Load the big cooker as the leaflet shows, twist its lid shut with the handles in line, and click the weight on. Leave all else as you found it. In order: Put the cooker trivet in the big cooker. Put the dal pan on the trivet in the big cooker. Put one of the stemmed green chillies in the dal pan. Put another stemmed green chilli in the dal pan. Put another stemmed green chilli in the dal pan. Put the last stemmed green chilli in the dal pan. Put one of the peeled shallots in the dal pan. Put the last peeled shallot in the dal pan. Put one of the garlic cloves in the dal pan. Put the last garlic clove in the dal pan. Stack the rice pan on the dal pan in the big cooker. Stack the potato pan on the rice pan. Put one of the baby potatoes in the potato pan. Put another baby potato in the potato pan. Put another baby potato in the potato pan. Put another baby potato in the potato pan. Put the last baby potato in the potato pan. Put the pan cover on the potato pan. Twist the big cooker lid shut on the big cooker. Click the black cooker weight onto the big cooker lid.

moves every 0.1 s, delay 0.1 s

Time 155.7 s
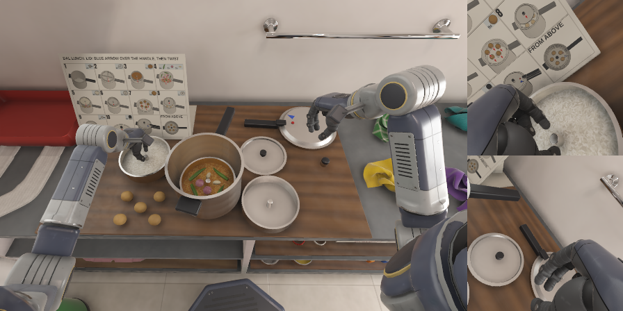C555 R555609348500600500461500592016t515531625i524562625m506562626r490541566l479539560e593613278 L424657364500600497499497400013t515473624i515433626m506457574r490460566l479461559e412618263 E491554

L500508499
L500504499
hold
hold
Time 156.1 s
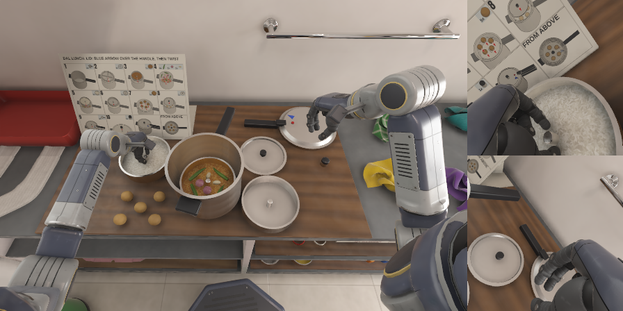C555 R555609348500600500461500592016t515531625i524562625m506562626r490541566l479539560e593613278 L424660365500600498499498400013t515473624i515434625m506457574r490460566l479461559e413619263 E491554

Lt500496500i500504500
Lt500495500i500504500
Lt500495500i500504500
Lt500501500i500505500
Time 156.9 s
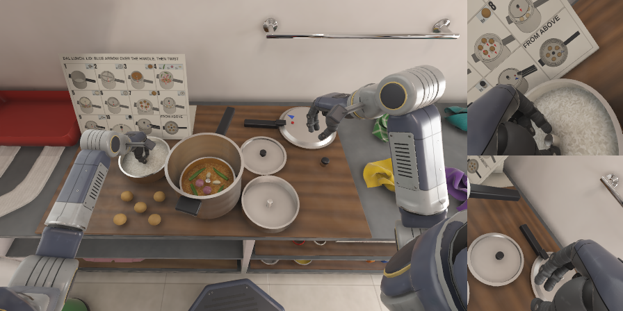C555 R555609348500600500461500592016t515531625i524562625m506562626r490541566l479539560e593613278 L424660365500600499499499400010t515474625i516440626m506457574r490460566l479461559e413619263 E491554

Li501508499
Lt501491498i502509497
Lt502479494i503518492m500500498r500499498l500500498
Lt503469488i505526485m501500497r500500497
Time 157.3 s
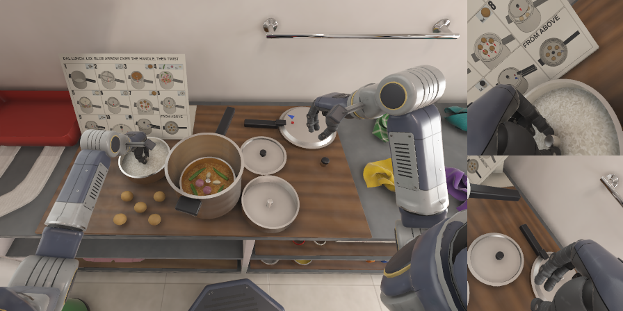C555 R555609348500600500461500592016t515531625i524562625m506562626r490541566l479539560e593613278 L424660365500600498499498400007t515473625i517447626m506457574r490460566l479461559e413619263 E491554

L500501498t504467487i506527484l501500497
L501494498t504467487i506528485m500500497r500500497
L501485499m500500497r500500497l501499498
L500471500t503471490i505526487m500500497l500500498
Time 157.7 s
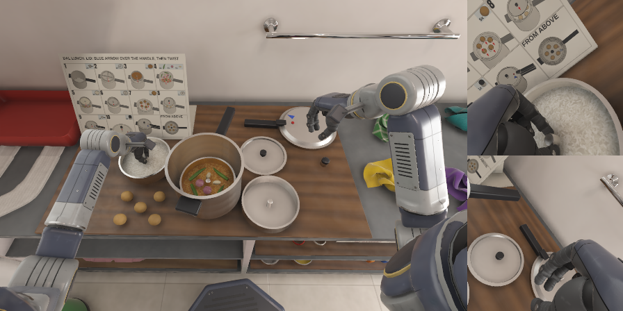C555 R555609348500600500461500592016t515531625i524562625m506562626r490541566l479539560e593613278 L425659364500600497499497400004t515471624i516446625m506457570r490460562l479461556e413619262 E491554

L500462499t504470488i506530484m500500497r500500497l500500498
L500462498i506530483m500500497l500500498
L500469499m500500497r500499497l500499498e491490509
L500482499m500500497l500499498e493492507
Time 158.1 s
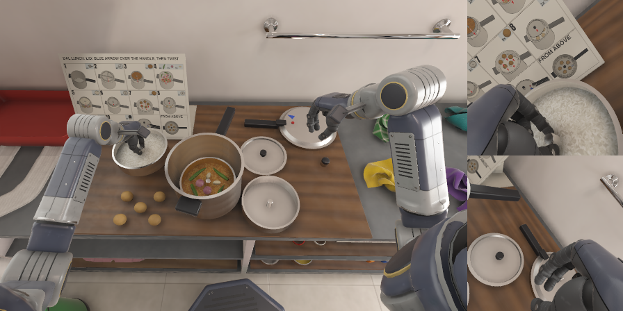C555 R555609347500600500461500592016t515531625i524562625m506562626r490541566l479539560e593613278 L425646364500600498499498400004t514470624i517446626m506457567r490460559l479460554e411617265 E491554

hold
hold
Lm500499498r500499499l500499499
L500496499
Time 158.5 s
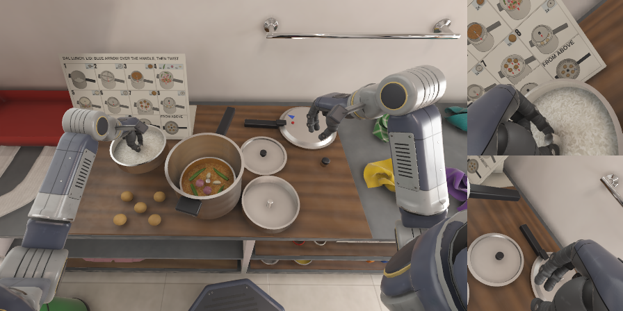C555 R555609348500600500461500592016t515531625i524562625m506562626r490541566l479539560e593613278 L425643364500600498499498400004t514470624i517446626m506457564r490459557l478459552e409615266 E492554

L500488499
L501478499m500499500r499499499l500500499
L503468498
L505462496500501500500
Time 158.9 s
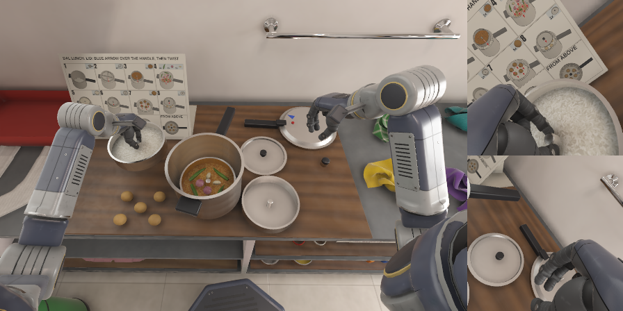C555 R555609347500600500461500592016t515531625i524562625m506562626r490541566l479539560e593613278 L425638364500600498499498400004t514470624i517446626m506455563r490458556l478458551e408614267 E491554

L512457493500503500500
L520455490500504500500
L529459486500506500500e495486514
L537467482500507500500e498490513
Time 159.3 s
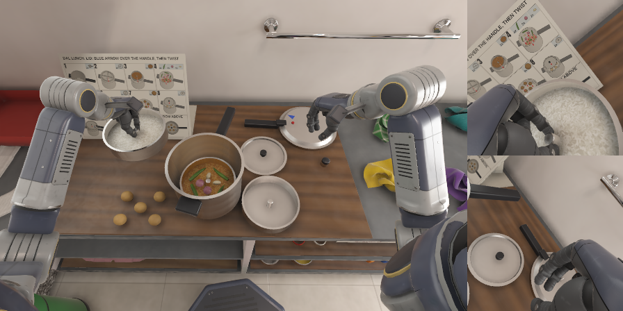C555 R555609347500600500461500592016t515531625i524562625m506562626r490541566l479539560e593613278 L431620361500600498494498400005t514470624i517446626m506455563r490458556l478458551e406609272 E492554

L543478479500508499500e504496510
L547486478500510499500e508501508
L548493477500510499500e510503506
L548498477500510499500e512505505
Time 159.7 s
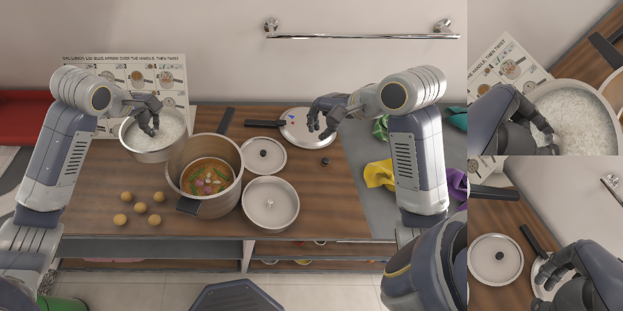C555 R555609348500600500461500592016t515531625i524562625m506562626r490541566l479539560e593613278 L450612352500600499481499402005t514470624i517446625m506455563r490458556l478458551e407607276 E491554

L547500478500509499500e512505506
L544500479500509499500e512503507
L538499481500508499500e511502507
L532499484500507499500e510501507
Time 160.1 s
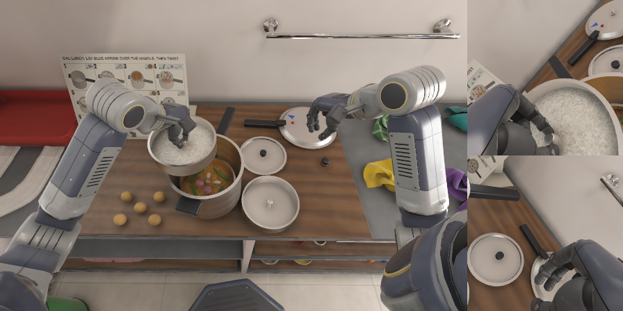C555 R555609348500600500461500592016t515531625i524562625m506562626r490541566l479539560e593613278 L470613343502600499467500405005t514470624i517446625m506455563r490458556l478458551e413609279 E492554

L526499487500505500500t506470488i506529484r500499500e507500507
L519498490500504500500
L510497494
hold
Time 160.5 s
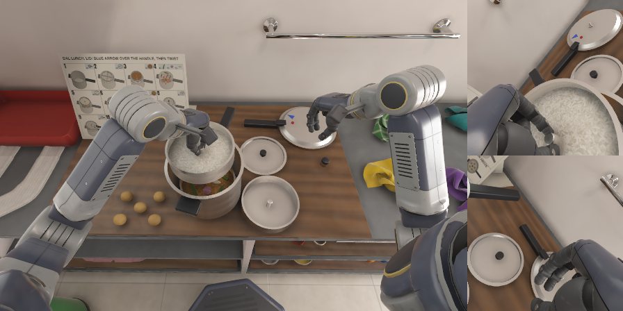C555 R555609348500600500461500592016t515531625i524562625m506562626r490541566l479539560e593613278 L481613339502600499461500408005t515470624i516446625m506455563r490457556l478458551e417609281 E491554

hold
hold
hold
L499507498
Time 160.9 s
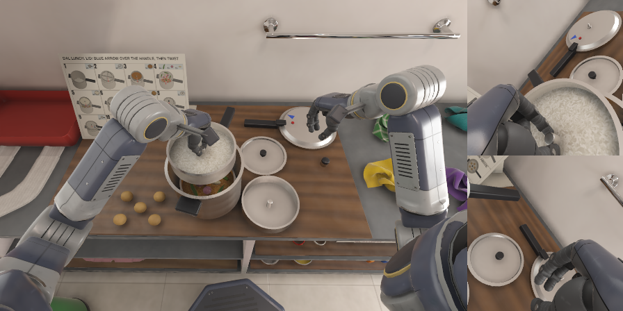C555 R555609348500600500461500592016t515531625i524562625m506562626r490541566l479539560e593613278 L481613339502600499461500408005t515470624i516446625m506455563r490457556l478458551e417609281 E492554

L499518498
L499528498
L499534498
L499537498
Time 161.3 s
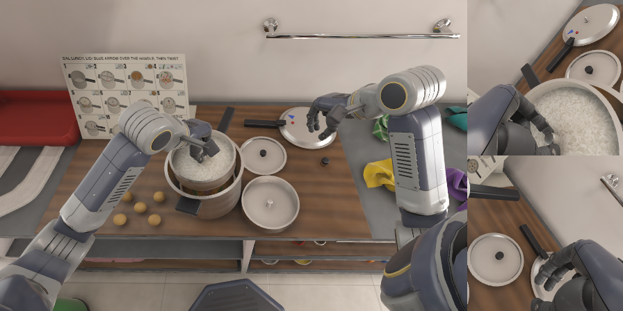C555 R555609348500600500461500592016t515531625i524562625m506562626r490541566l479539560e593613278 L481623338502600499460500408005t515470624i516446625m506455563r490457556l478458551e417614276 E491554

L500537499e503517474
L500531499e503512479
L499524498e503509484
L500516499e502506489
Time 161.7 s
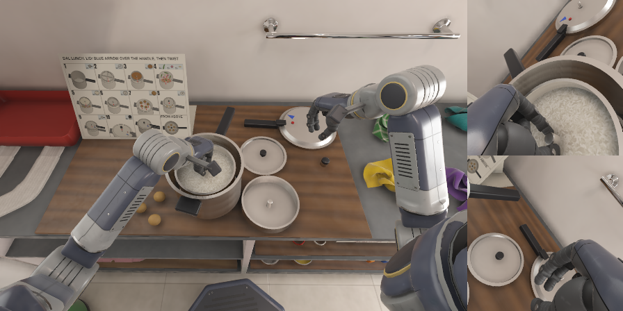C555 R555609348500600500461500592016t515531625i524562625m506562626r490541566l479539560e593613278 L481639338502600499461500408005t515470624i516446625m506455563r490457556l478458551e419621265 E491554

L500511499e501504493
L500507499e501503495
L499508499501500500500t503476492i505523489e500502495
L499504499t501492498i502508497e499501498
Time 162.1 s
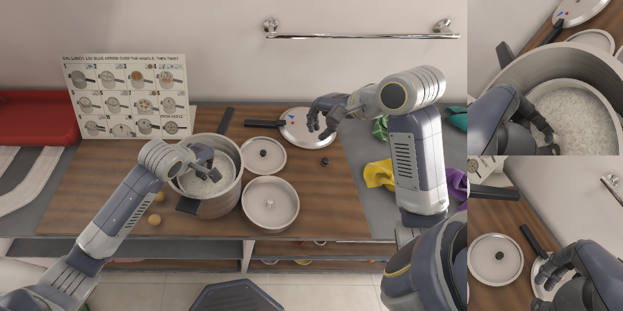C555 R555609348500600500461500592016t515531625i524562625m506562626r490541566l479539560e593613278 L481645338502600499461500408005t515470624i516446625m506455563r490457556l478458551e421623261 E492554

L499500498t500501500i500499500
Lt500502500i500498500
Lt500503500i499497500
L500500499t500504500i499497500
